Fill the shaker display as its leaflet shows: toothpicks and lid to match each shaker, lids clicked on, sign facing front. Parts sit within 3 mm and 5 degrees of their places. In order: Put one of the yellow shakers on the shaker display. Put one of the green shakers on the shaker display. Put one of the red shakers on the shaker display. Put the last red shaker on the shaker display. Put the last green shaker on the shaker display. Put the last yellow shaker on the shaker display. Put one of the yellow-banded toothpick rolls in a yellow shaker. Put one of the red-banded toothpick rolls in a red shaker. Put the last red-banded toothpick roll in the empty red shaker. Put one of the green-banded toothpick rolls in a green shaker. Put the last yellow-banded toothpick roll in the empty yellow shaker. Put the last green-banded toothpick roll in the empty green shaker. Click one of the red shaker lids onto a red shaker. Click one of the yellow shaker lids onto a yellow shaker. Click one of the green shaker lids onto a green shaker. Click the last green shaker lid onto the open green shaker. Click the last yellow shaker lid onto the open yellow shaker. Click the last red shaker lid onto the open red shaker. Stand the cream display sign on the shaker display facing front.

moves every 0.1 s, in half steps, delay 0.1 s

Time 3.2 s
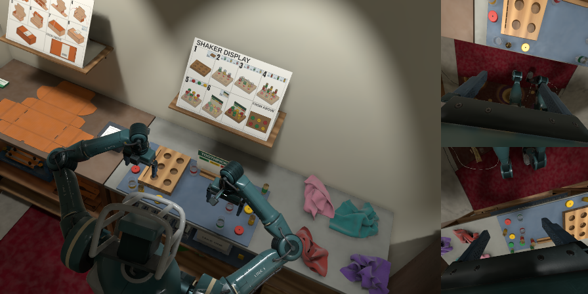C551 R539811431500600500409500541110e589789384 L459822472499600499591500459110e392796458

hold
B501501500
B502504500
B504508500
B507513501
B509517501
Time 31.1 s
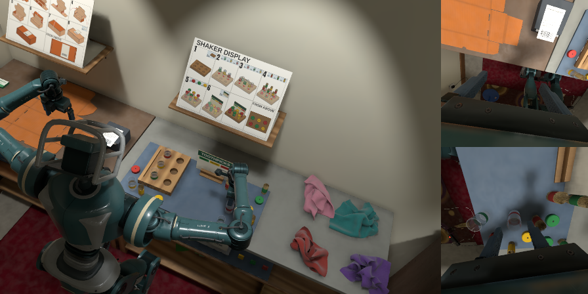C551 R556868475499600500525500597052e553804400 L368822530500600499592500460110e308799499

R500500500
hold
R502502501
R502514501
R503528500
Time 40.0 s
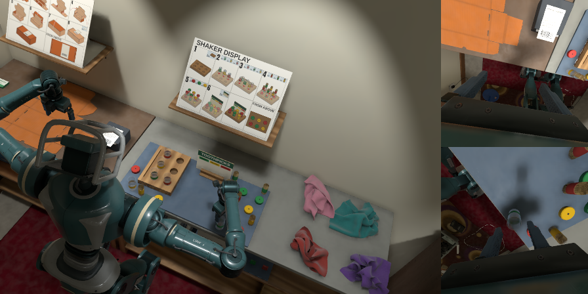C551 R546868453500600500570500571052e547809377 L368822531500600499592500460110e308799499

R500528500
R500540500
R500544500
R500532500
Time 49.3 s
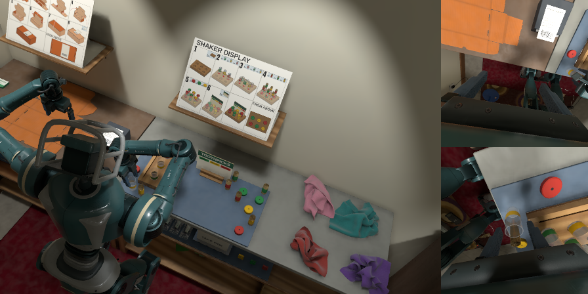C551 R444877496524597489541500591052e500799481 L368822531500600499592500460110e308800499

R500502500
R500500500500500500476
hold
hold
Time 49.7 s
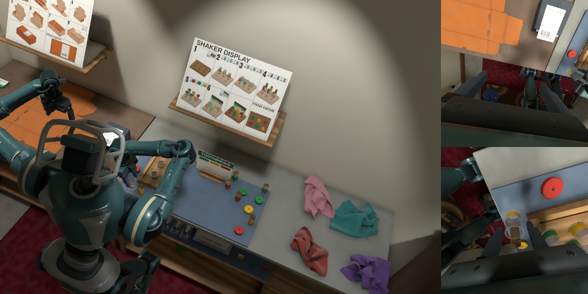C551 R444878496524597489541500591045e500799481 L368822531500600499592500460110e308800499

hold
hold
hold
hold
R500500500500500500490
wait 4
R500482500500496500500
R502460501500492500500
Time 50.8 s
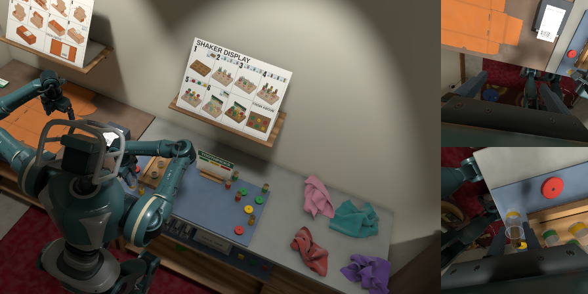C551 R444878496524597489541500591035e500799481 L368822531500600499592500460110e308800499

R505440504500482500500
R509430507500474500500
R520426516500468500500
R536430526498466499500
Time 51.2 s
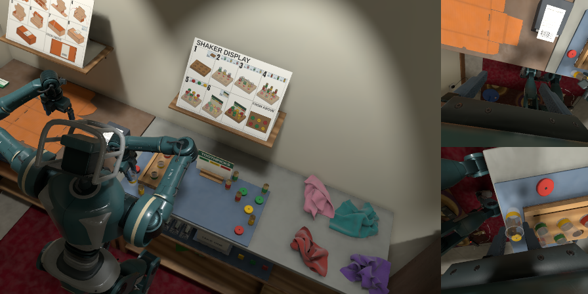C551 R445866497524597493529500596035e502793480 L368822531500600499592500460110e308800499

R551440538498464499500
R561452546500464500500
R565462549500464500500
R570472550500464500500
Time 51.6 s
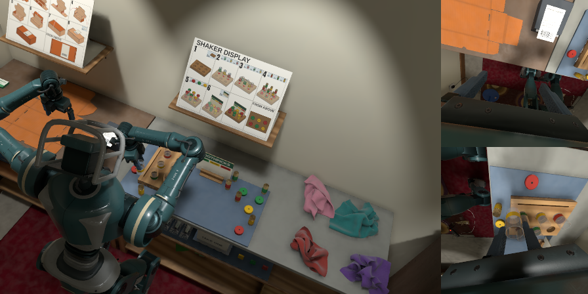C551 R455853504525597499503500600035e510786475 L368822531500600499592500460110e308800499

R571482552500464500500
R572488554500464500500
R572496554501464498500
R572504554501464498500
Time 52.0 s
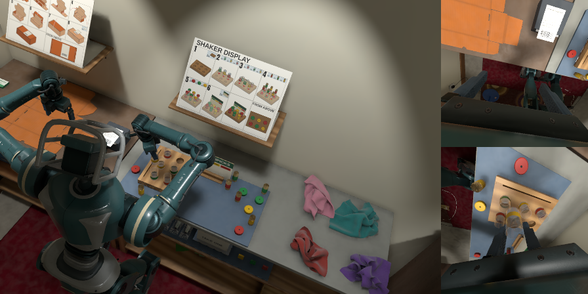C551 R471848515525597506477500597035e519786469 L368822531500600499592500460110e308800499

R572512554500464500500e528510481
R570520553500464500500
R567532551500464500500
R559544545500464500500
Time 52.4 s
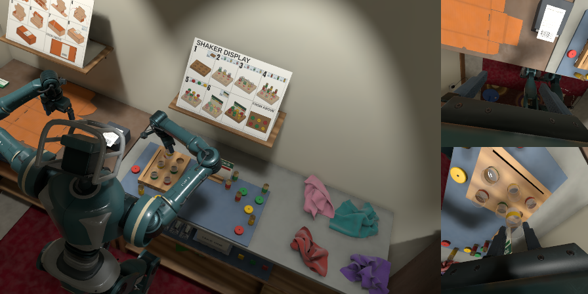C551 R486851527523597512452500588035e525789465 L368822531500600499592500460110e308800499

R544552532503468500500
R528554520503472500500
R513546510500480500500
R505534504500488500500
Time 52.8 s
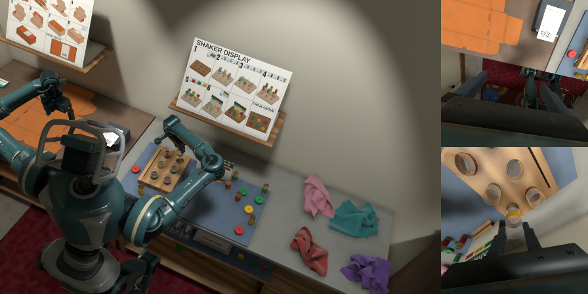C551 R496861534519597518432500574035e529796464 L368822531500600499592500460110e308800499

R500518500
hold
hold
R500504500
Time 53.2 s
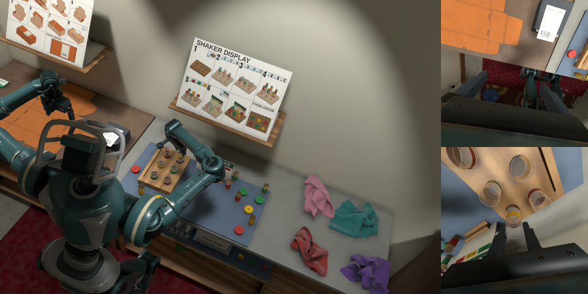C551 R497866535518597519429500570035e529798464 L368822531500600499592500460110e308800499

R500510500
R500518500
R500520500
R500524500
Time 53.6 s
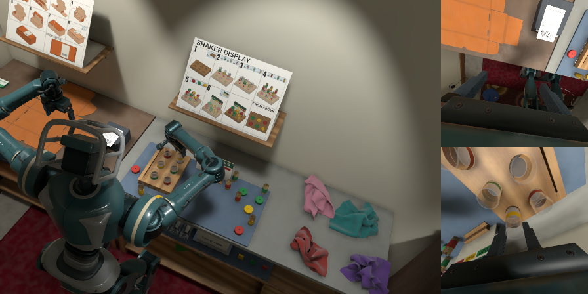C551 R496869535518597518429500570035e529799464 L368822531500600499592500460110e308800499

R500526500
R500522500
R500514500
R500506500
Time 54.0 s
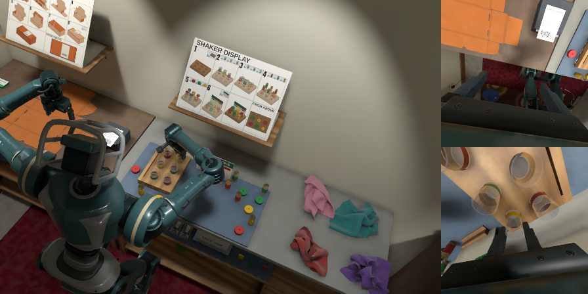C551 R497873535518597518429500570035e529802464 L368822531500600499592500460110e308800499

R500502500
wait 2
R500502500500500500514
R500502500500500500511
hold
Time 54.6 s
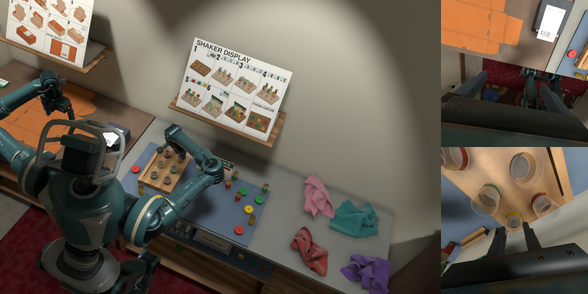C551 R497874535518597519429500570037e529802464 L368822531500600499592500460110e308800499

hold
hold
hold
R498482499499502502500
R494466495499506502500
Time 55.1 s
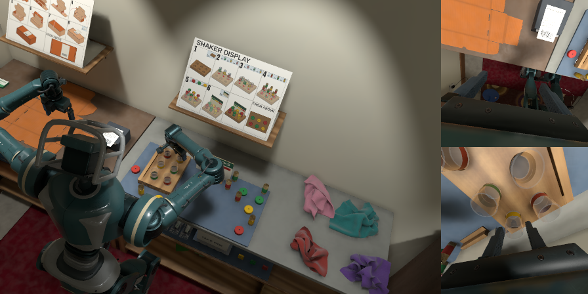C551 R497874535518597518429500570046e529802464 L368822531500600499592500460110e308800499

R484462482498514503500
R471470466496522505500
R457478451493528505500
R445486441492532507496
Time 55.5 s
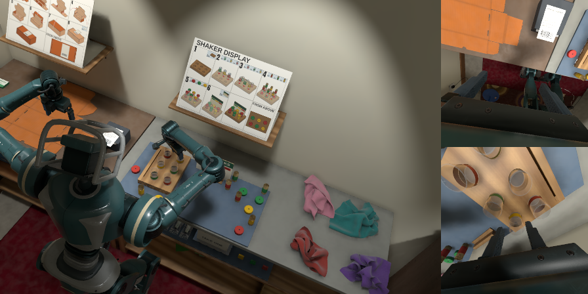C551 R492866530517597514438500578046e529799464 L368822531500600499592500460110e308800499

R440494437494534508500e496488502
R441498436495534509500
R441500433495534509500
R440500434494534511500
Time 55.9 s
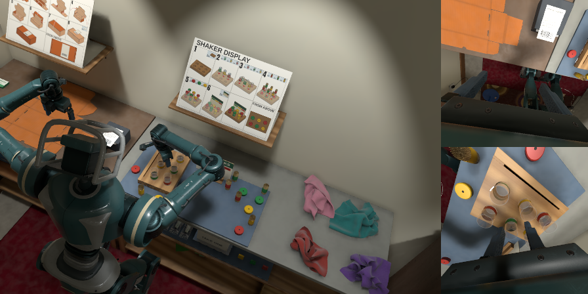C551 R479865516514599507459500591042e528797464 L368822531500600499592500460110e308800499

R440500434496534512500
R440500434497534510500
R441502436498534509500
R441506436498534509500
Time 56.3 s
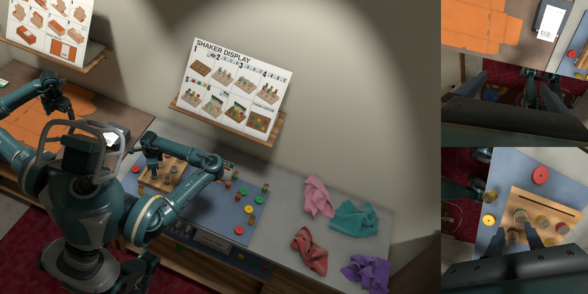C551 R466865502507600501483500599042e528797465 L368822531500600499592500460110e308800499

R448510443500530510500e491506508
R458514454500526510500e492506507
R472520470499518507500
R484522485499510504500
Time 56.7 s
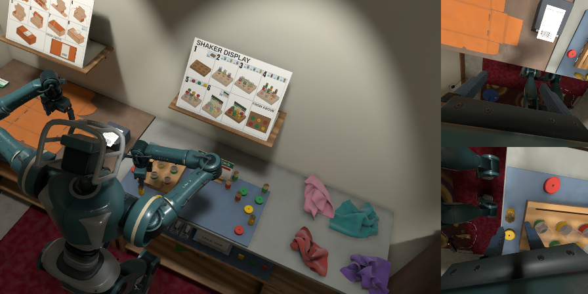C551 R456867490501600500505500600042e526798466 L368822530500600499592500460110e308800499

R495514493
hold
hold
R500500500
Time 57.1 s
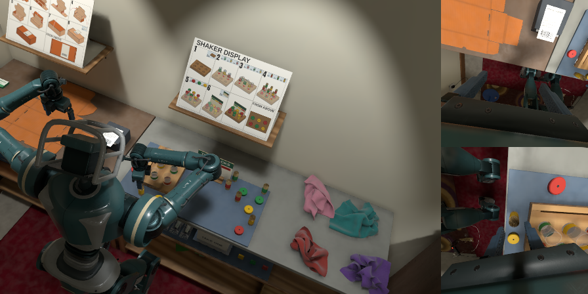C551 R455870489500600500507500600042e526800467 L368822531500600499592500460110e308800499

R500502500
R500510500
R500520500
R499528502
R499530502
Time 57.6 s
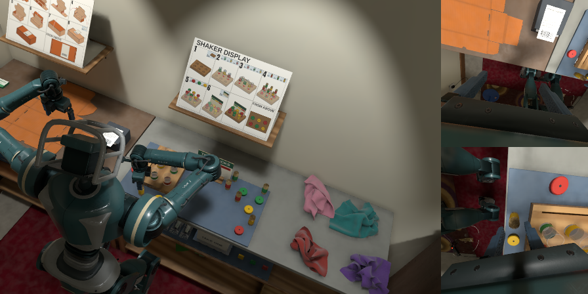C551 R455873489500600500507500600042e526801467 L368822531500600499592500460110e308800499

R500524500
R500512500
R500504500
hold
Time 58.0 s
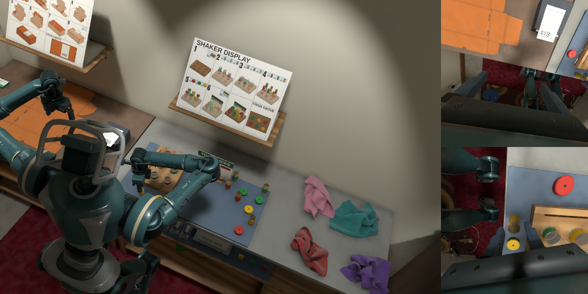C551 R455877489500600500507500600042e525804468 L368822531500600499592500460110e308800499

R500500500500502500478
hold
hold
hold
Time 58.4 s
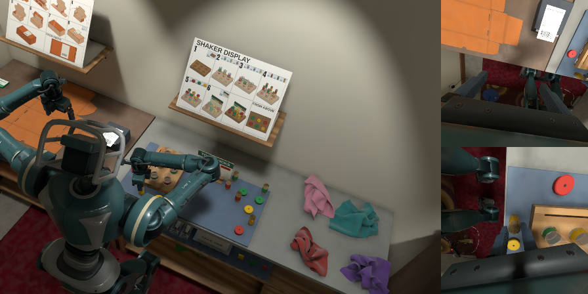C551 R455877489500600500508500600026e525804468 L368822531500600499592500460110e308800499

hold
hold
R500500500500500500493
R500500500500500500504
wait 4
R502480501
R503456505
R508436516
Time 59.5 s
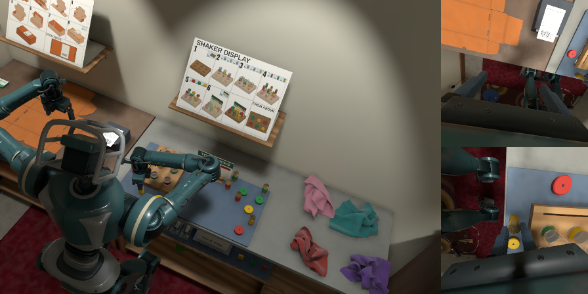C551 R455874489500600500508500600025e525804467 L368822531500600499592500460110e308800499

R516424528
R525418543
R530416552
R534422563
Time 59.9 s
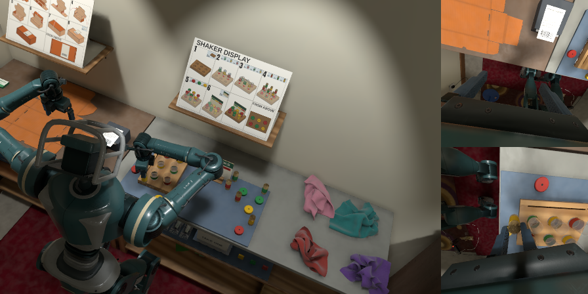C551 R459858497500600500508500600025e527796465 L368822531500600499592500460110e308800499

R539436570e495470496
R540464572e493484502
R541488574e491500508
R539512570e490514513
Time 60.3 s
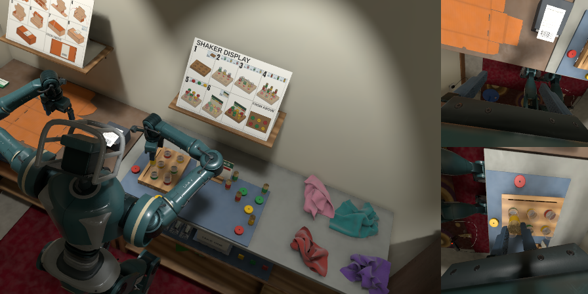C551 R467846512500600500508500600025e527790464 L368822530500600499592500460110e308800499

R534526563e489518514
R524530544
R515524530
R507514513
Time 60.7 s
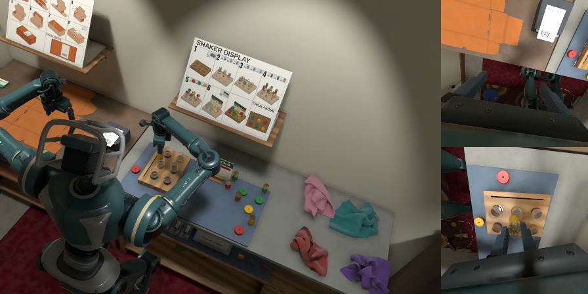C551 R474851523500600500508500600025e524794467 L368822531500600499592500460110e308800499

hold
hold
hold
R497518500
R496534499
